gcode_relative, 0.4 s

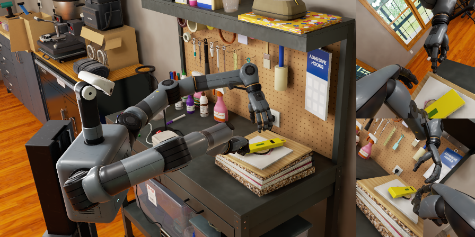R 510 316 168, 23 32 -92, 53 75 39, 0, tips 35 77 94, 30 110 120, 6 40 65, -13 37 60. L 571 458 238, 2 2 -100, -48 88 1, 62, tips 17 -7 124, 27 -85 125, 6 -86 125, -16 -86 121. Camera 645 -1254 1115, -21 88 -44, 98 19 -8

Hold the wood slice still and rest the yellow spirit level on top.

M2
